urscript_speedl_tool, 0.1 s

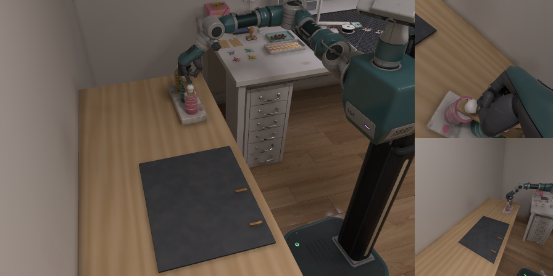R -89 764 1266, 0 100 0, -96 0 -27, 0, tips 25 46 84, 17 51 125, 6 44 79, -10 40 70, -23 38 64. Base. Camera 948, -2 64 76, 100 3 0

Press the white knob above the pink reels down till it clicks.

speedl(in_tool([0.000, 0.002, 0.008, 0.00, 0.00, 0.00]), a=5)
rq_move(255)
set_thumb([-0.010, -0.033, 0.009])
set_index([0.000, 0.000, 0.000])
set_middle([0.000, 0.000, 0.000])
set_ring([-0.004, 0.003, -0.026])
set_little([0.004, -0.006, -0.009])
set_base([0.000, 0.000, 0.00])
